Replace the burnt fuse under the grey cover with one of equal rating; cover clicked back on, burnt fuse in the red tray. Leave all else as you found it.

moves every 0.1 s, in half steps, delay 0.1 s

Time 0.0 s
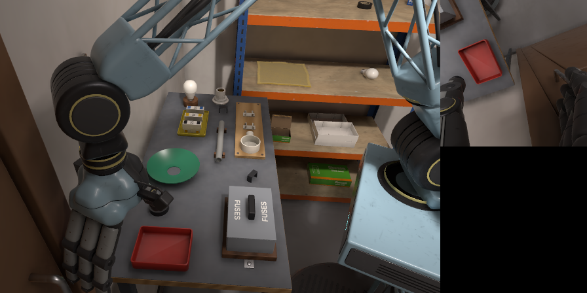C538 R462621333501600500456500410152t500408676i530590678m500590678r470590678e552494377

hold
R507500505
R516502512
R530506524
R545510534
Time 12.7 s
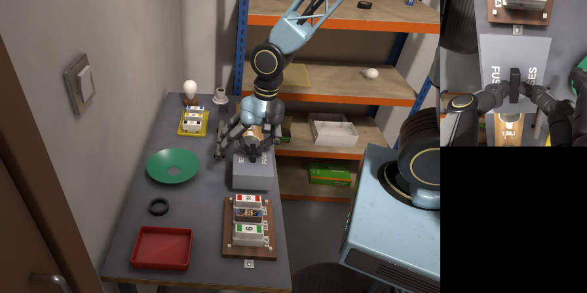C538 R528642424496600502400496504008t500485675i530597676m500517678r470597676e591479391

R500536500
R500526500
R500512500
hold
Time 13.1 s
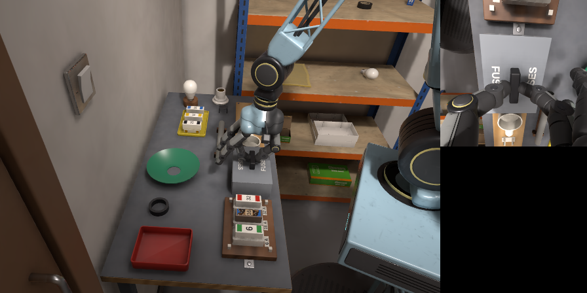C538 R528650424495600504400494504008t500485675i530597676m500517678r470597676e585481394

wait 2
R500502500t500516493m500473488
R500500500t500499500m500499500
Rm500500501
R500500500m500500499
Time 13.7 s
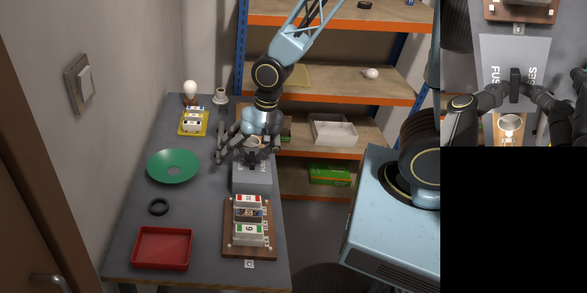C538 R528649424494600504400494504011t500483675i530597676m500518678r470597676e585481393

Rt500500499m500500499
Rm500500499
Rt500495500i500502499m500504500r500502499
R500498500t500489501i500514492m500508500r500514492
Rt500489501i500517490r500517490
Rt500494501i500516490m500503500r500516490
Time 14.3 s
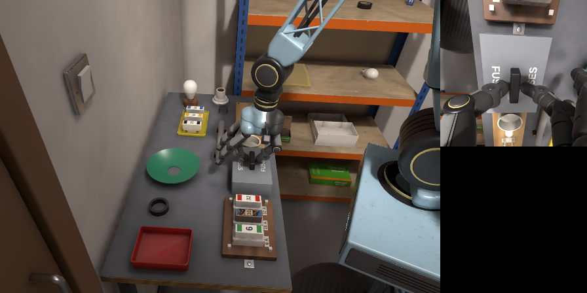C538 R528649424494600504400494504021t500478675i530601674m500523678r470601674e585481393

Rt500498500i500513491r500513491
Ri500509492r500509492
hold
Ri500505496r500505496
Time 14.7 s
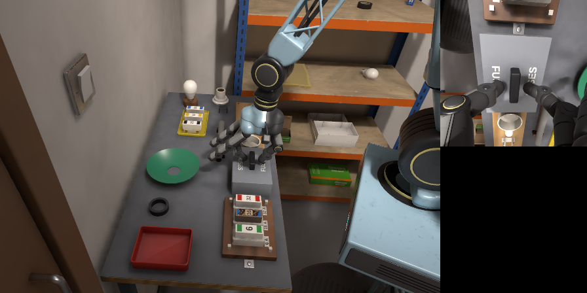C538 R528649424494600504400494504030t500473676i530619662m500526678r470619662e586481393

Ri500506494r500506494
hold
R500494500
R500482500i500503497r500503497
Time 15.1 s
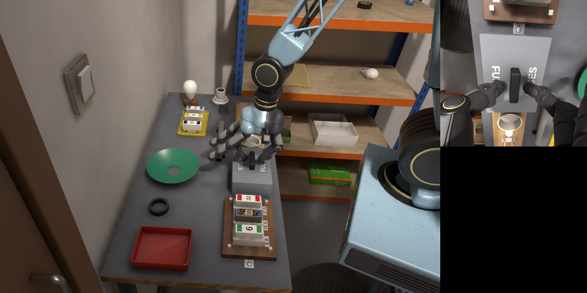C538 R528649424494600504400494504030t500473676i530620661m500526678r470620661e586481393

R500468491t500497500i500503497m500503500r500503497
R498460471499500498500t500493500i500503497m500506500r500503497
R493464447t500490500i500503497m500509500r500506494
R490478421498500497500t500488500i500503497m500511500
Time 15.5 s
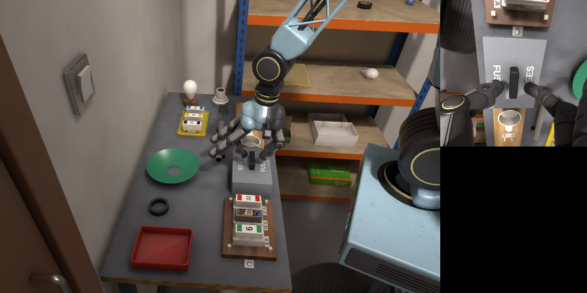C538 R528644422495600503400494504035t500470676i530618663m500528678r470618663e591479390

R491492402t500488500m500512500
R488498394498500497500t500488500i500505496m500512500
R488500394496500498500t500488500i500506495m500512500
R489500396495500496500t500491500
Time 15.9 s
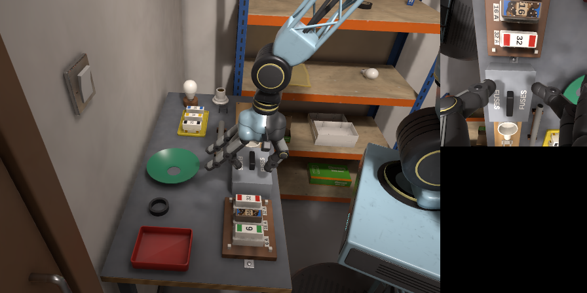C538 R526641406496600503400496505058t500459676i530615665m500540678r470619662e595478384

R490504400i500505496
R490508409496500498500i500505496
R491514427496500498500i500505496
R494518453496500498500i500503497
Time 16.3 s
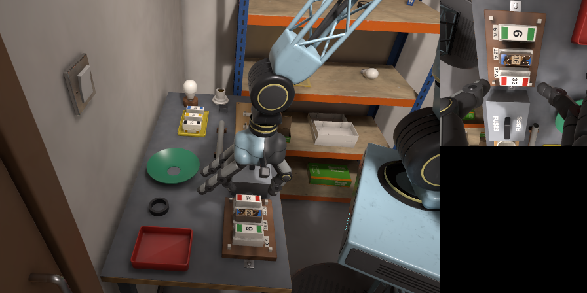C538 R524641383499600502400499505077t500449676i530621660m500550678r470619662e593479381

R497518474
hold
hold
R500500500
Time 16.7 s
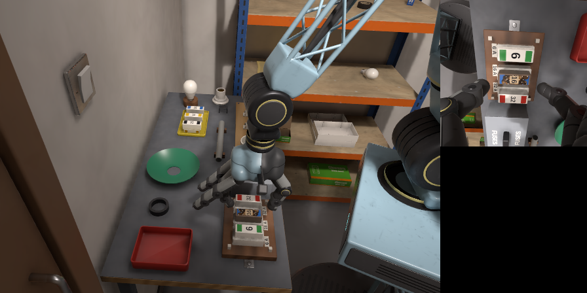C538 R523645376500600501400500505078t500448676i530624658m500550678r470619662e588480380

R500500500
R500504500
R500514500
R500526500
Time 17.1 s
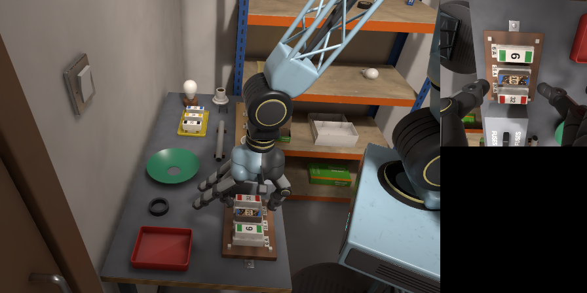C538 R523645376500600501400500505078t500448676i530624657m500550678r470619662e588480380

R500536500
R500538500
R501532502
R501522502
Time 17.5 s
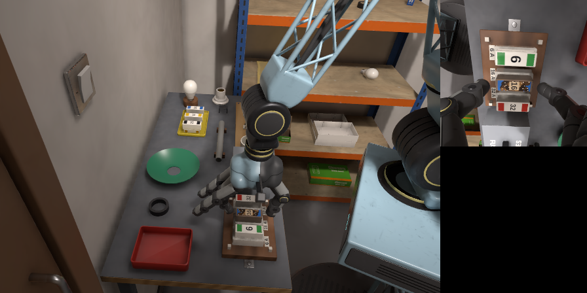C538 R523651376500600501400500505078t500448676i530624657m500550678r470619662e581482381

R500510500498500501500
R500504500t500503500m500497500
R500502500t500506500m500494500
Rt500510500m500491500
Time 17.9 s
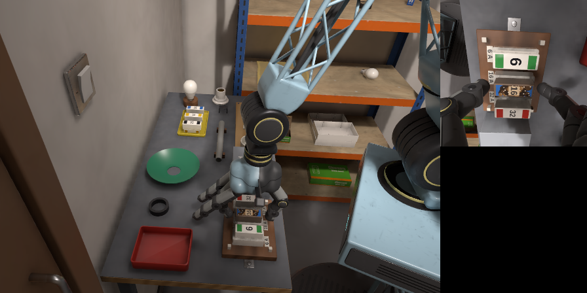C538 R523654376500600500400500505077t500449676i530624657m500549678r470619662e577483382

R500502500t500511500m500489500
R500504500t500502500m500497500
Rt500510498i500496503m500482496r500504497
Rt500522494i500493506m500463489r500501500
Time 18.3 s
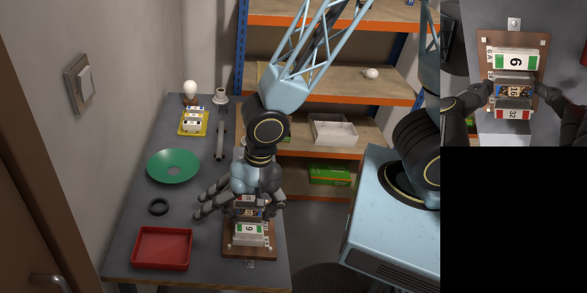C538 R523655376500600500400500505063t500457676i530624657m500543678r470619662e577483382

Rt500534489i500492506m500449479r500496503
Rt500533490i500492506m500451481r500492506
Rt500535489i500492506m500448479r500492506
Ri500492505r500496503
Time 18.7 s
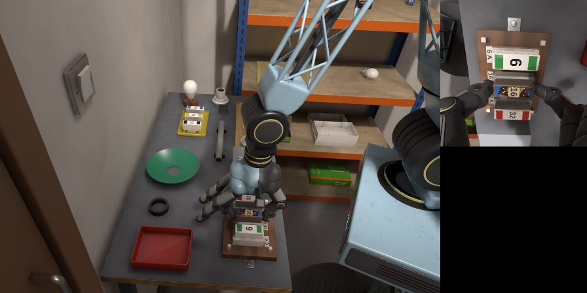C538 R523655376499600500400499505059t500458675i530616664m500541677r470614666e576483382

R500498500i500492505r500499501
R500486500i500492505
R500472500i500492505r500499500
R500454500i500492505
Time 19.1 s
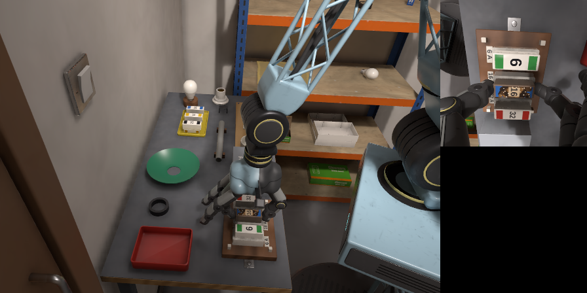C538 R523655376500600500400500505059t500459675i530606670m500541678r470609670e577483382

R495442498500504500500i500492504r500499501
R479444491500516500500r500495503
R453452483499524498500
R428466474499526498500i500498501r500498501
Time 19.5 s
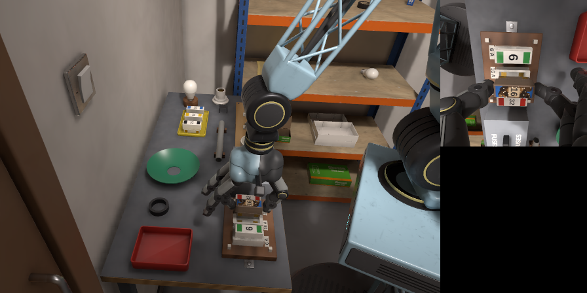C538 R521645376499600500400499509059t500459675i530597675m500541678r470607671e587480381

R411482468500524500500r500498501
R401496464500524500500
R400498462500526500500
R400500462500526500500
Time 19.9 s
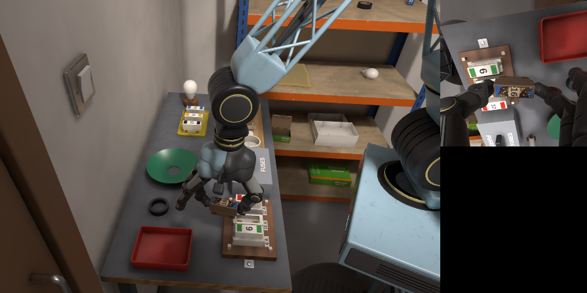C538 R504640370500600500404500527059t500459675i530595676m500541678r470602673e579482379

R403502463500526500500r500498501
R403508463499526503500
R411518468499526503500
R430534473499526503500
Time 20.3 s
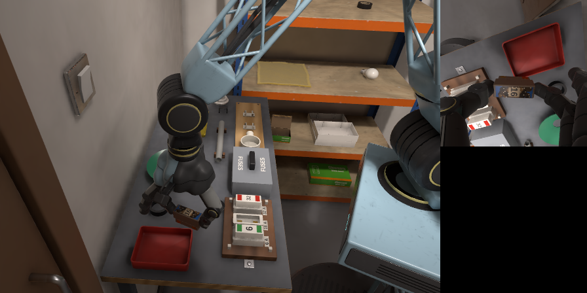C538 R484641362501600500411501545059t500459675i530595676m500541678r470601674e563488376

R452542481499524503500
R476540490499520503500
R492528498499512503500
R501514502
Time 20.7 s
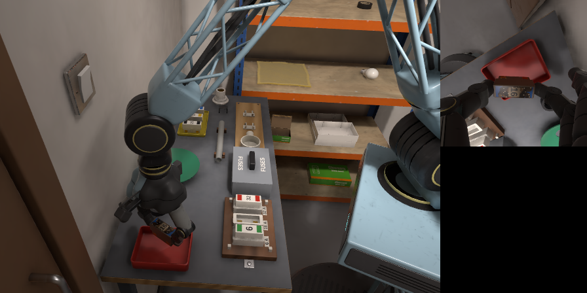C538 R473648358500600500419500559059t500459675i530595676m500541678r470601674e551495373

R501504502
R501500502500500500500
hold
hold
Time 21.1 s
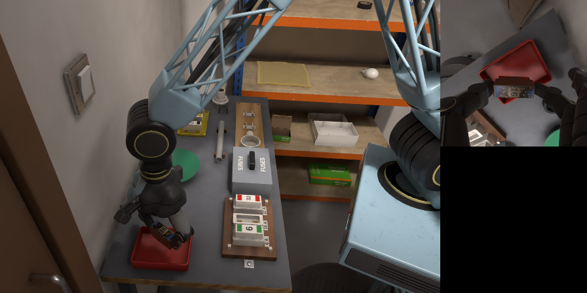C538 R473650358500600500421500561059t500459675i530595676m500541678r470601674e550495372

R497512499
R497528499
R497542499
R500542500
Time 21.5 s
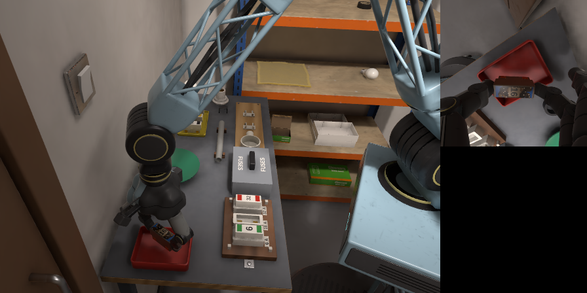C538 R472653358500600500421500561059t500459675i530595676m500541678r470601674e548497372

R500534500
R500524500
R500512500
hold
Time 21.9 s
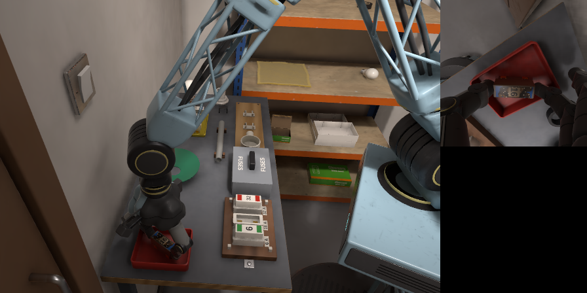C538 R472660358500600500421500561059t500459675i530595676m500541678r470601674e543500371

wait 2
R501500502t500518496m500471493r500499500
R501502502t500501500m500499500r500501500
R500500500t500499500m500500501r500501500
Rm500501500
Rt500500499r500499500
Rt500499500
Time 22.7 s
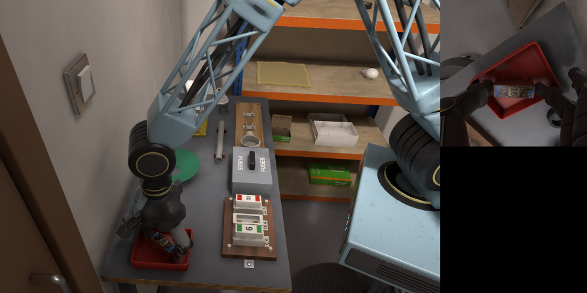C538 R472661358500600500421500561064t500456675i530595676m500543678r470601674e543500371

Rt500495500i500502499m500503500r500501499
Rt500494501i500515492m500504500r500513492
Ri500519489m500504500r500516490
R500496500t500498500i500522486m500501500r500515490
R500482500i500516489r500510492
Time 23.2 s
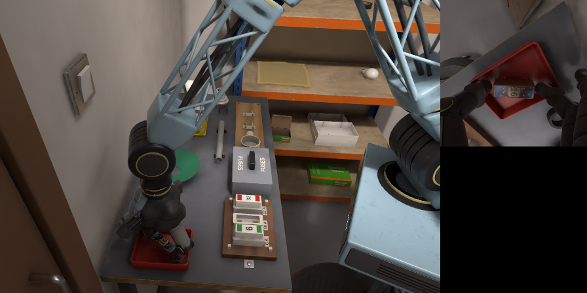C538 R472661358500600500421500561072t500451676i530607670m500547678r470611668e542500371

R502466503t500498500i500510492m500502500r500507494
R505452525500494500500t500497500m500503500
R510450550500490500500i500504496
R512464583500488500500m500502500r500505496
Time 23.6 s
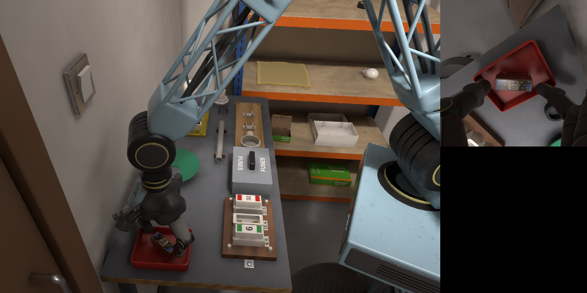C538 R472655359500600500420500560075t500450676i530621660m500548678r470618662e547497373

R517484603500488500500r500505496
R518498614501488497500i500505496r500505496
R517500615502488499500
R517498612500488500500i500503497
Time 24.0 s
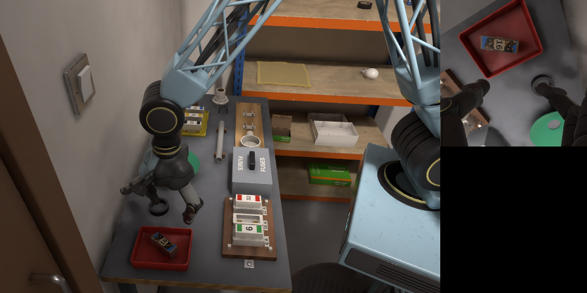C538 R475650379500600500415500553078t500448676i530622659m500550678r470623659e552494382

R518498614500488500500
R518500614502488499500
R517502615502486499500
R516500613502486499500
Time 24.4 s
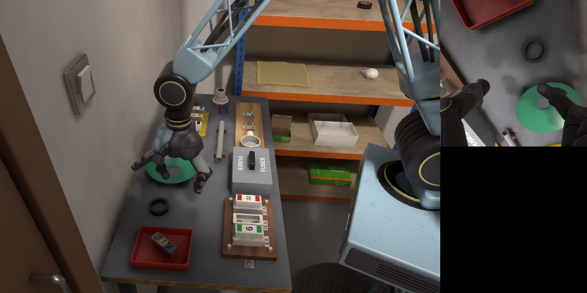C538 R479650402500600500411500545078t500448676i530625657m500550678r470624657e555493393

R515500616500488500500
R512500615500488500500
R509500614502488499500
R507500613502488499500
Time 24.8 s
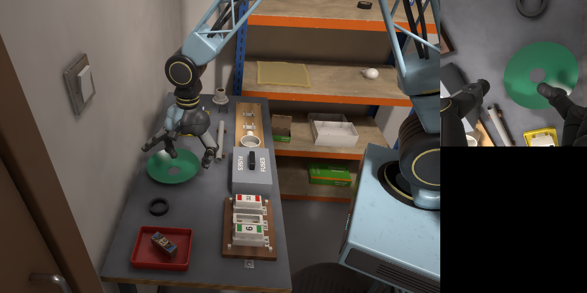C538 R482650425500600499407500536078t500448676i530625657m500550678r470624657e556494404

R507500613503488501500
R505500614501486502500
R503498615500486500500
R500500615500488500500
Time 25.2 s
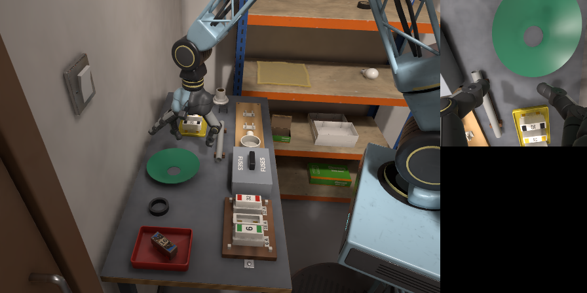C538 R484650448500600500404500527078t500448676i530625657m500550678r470624657e557497415

R500500615502488499500
R499500613503488501500
R499500613503488501500
R499500616500488500500
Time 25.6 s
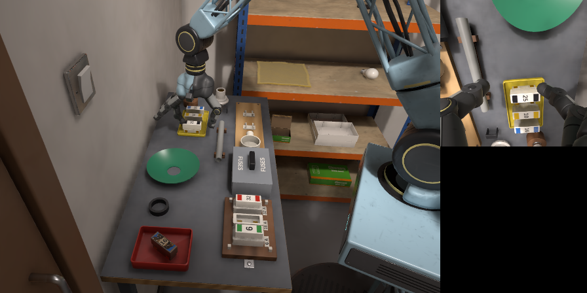C538 R484650472500600500402500518078t500448676i530625657m500550678r470624657e557502428

R499500613500486500500
R498500607501488502500
R499500592503490501500
R500500569503492501500
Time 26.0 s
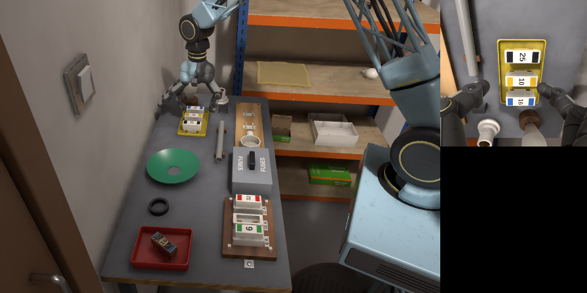C538 R484650495500600499400500509078t500448676i530625657m500550678r470624657e557509440

R499500547
R499498523500498500500
hold
hold
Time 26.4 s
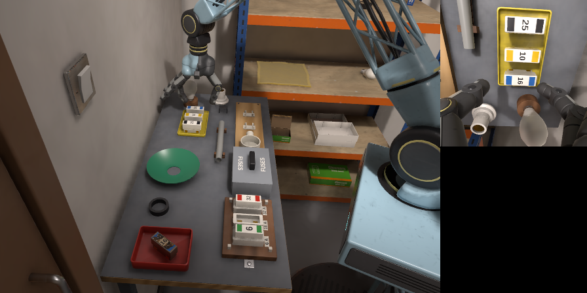C538 R484650506500600499400500505078t500448676i530625657m500550678r470624657e557513446

hold
R493510499
R487522501
R484536500
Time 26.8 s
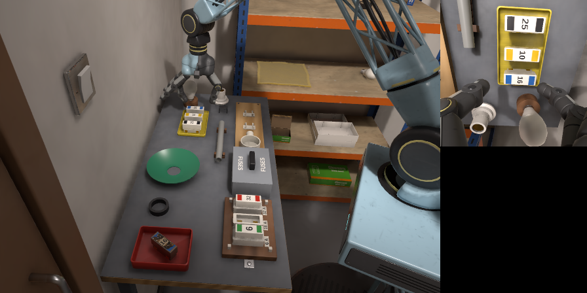C538 R484650506500600499400500505078t500448676i530625657m500550678r470624657e556514446

R487542501
R494538501
R498528501
R500514500
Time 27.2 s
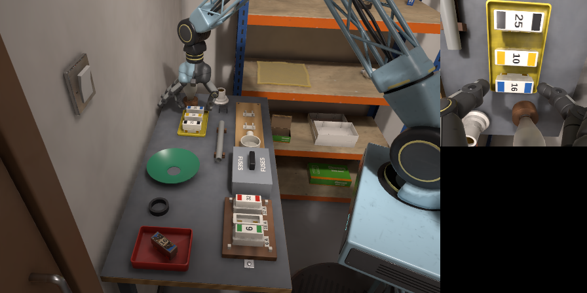C538 R481659506500600499400500505078t500448676i530625657m500550678r470624657e552519448

Rt500502500m500498500
R499504498t500505500m500495500
Rt500509500m500491500
R500502500t500511500m500489500
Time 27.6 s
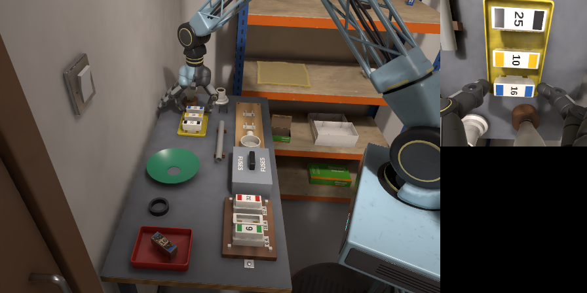C538 R481660506500600500400500505075t500450676i530625657m500548678r470624657e552519449

R500502500t500507500m500494500
R502504499t500508499i500497503m500486498r500498502
Rt500520495i500493506m500467490r500495504
R500504500t500533490i500493506m500450480r500493506
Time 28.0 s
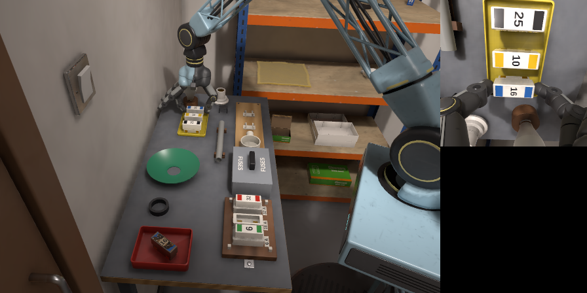C538 R481661506500600500400500505062t500457676i530625657m500542678r470624657e552520449

Rt500533490i500492506m500450480r500492506
Rt500535489i500492506m500448479r500492506
Ri500492506r500492506
R500500500i500492505r500492505
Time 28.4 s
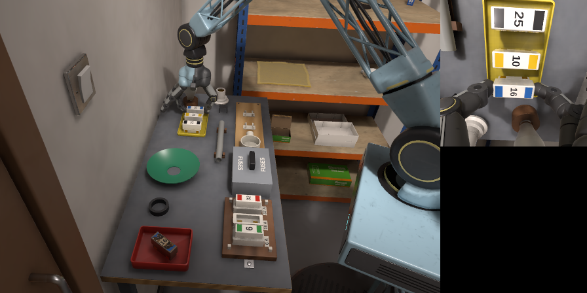C538 R481661506500600500400500505059t500458675i530615665m500540677r470615665e551520449

R500486500i500492505r500492505
R500466500i500492505r500492505
R501438497i500492505r500492505
R504420491i500493504r500493504
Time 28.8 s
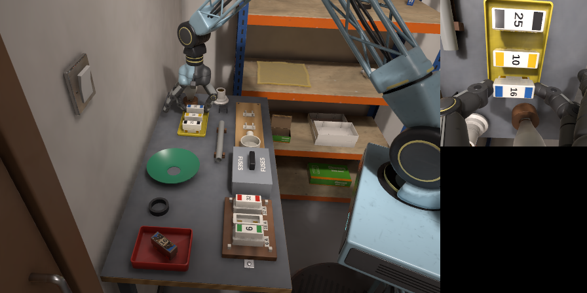C538 R481660506500600499400500505059t500458675i530606670m500540677r470607670e552518448

R512416468
R520426443
R528452415
R532476402i500498501r500498501
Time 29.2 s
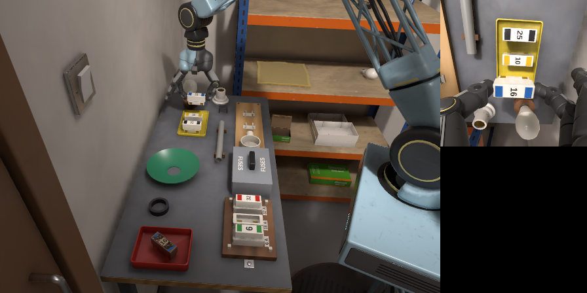C538 R482644502500600500400500505059t500458675i530599675m500540677r470599675e558508440

R535494395
R535498395
R535500395
R533500396
